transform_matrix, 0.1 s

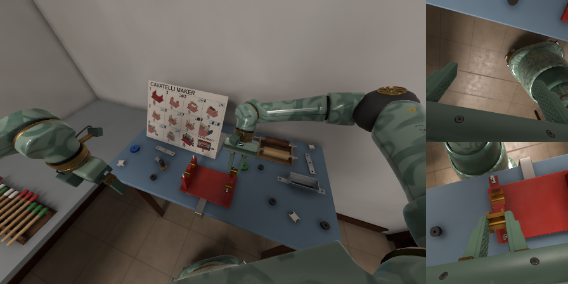R 397 -144 131, -45 28 -85, 51 86 1, 24. L 392 260 193, 1 -1 -100, -50 -87 1, 110. Base. Camera 146 -15 586, 66 -13 -74, -19 -98 0
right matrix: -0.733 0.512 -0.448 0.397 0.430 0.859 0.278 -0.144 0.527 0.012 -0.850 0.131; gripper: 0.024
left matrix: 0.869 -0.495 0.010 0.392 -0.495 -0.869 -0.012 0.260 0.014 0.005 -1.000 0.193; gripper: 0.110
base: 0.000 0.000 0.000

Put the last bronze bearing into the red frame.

right matrix: -0.737 0.508 -0.446 0.397 0.425 0.861 0.277 -0.143 0.525 0.014 -0.851 0.126; gripper: 0.000
left matrix: 0.869 -0.495 0.010 0.392 -0.495 -0.869 -0.012 0.260 0.014 0.006 -1.000 0.193
